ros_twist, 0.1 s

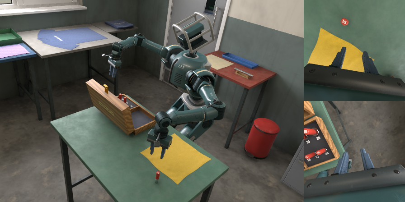R 503 -245 161, 17 4 -98, 26 -97 0, 34. L 443 556 119, 2 0 -100, 70 -71 1, 45. Base. Camera 842 1371 988, -33 -78 -53, -94 33 10

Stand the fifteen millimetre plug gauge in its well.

right_twist: {linear: {x: 0.000, y: 0.000, z: 0.000}, angular: {x: 0.00, y: 0.00, z: 0.00}}
right_gripper: {position: 0.034}
left_twist: {linear: {x: 0.018, y: 0.195, z: -0.017}, angular: {x: -0.06, y: 0.08, z: 0.12}}
left_gripper: {position: 0.045}
cmd_vel: {linear: {x: 0.000, y: 0.000}, angular: {z: 0.00}}
